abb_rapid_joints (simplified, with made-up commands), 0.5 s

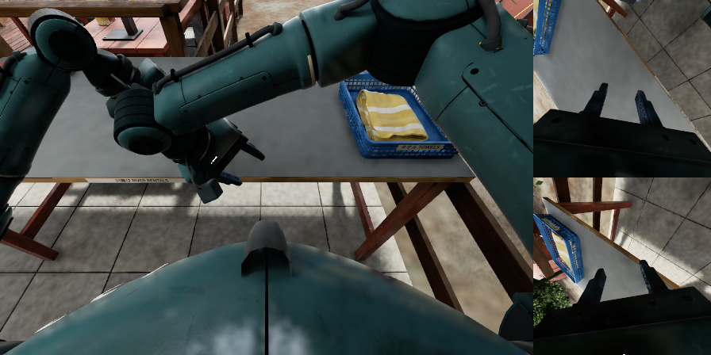R joints 106 -14 -107 89 91 -104 65, 388 40 907, 34 -51 -79, -44 66 -61, 60. L joints 49 43 -30 112 75 -96 -98, 478 178 944, 27 -42 -87, -47 73 -50, 49. Torso joints 318. Base. Head 0 52. Camera 104 0 1239, 62 0 -79, 0 -100 0
T_ROB_R: MoveAbsJ [106.0,-13.6,-107.2,89.3,90.9,-104.3,65.0], v10, fine, tool0;
T_ROB_R: g_MoveTo 60.2;
T_ROB_L: MoveAbsJ [49.3,42.9,-29.6,111.9,75.2,-96.2,-98.5], v10, fine, tool0;
T_ROB_L: g_MoveTo 49.3;
Set_torso [317.9];
Set_base [0.0,0.0,0.0];
Set_head [0.0,52.0];

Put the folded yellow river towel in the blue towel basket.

Stop;
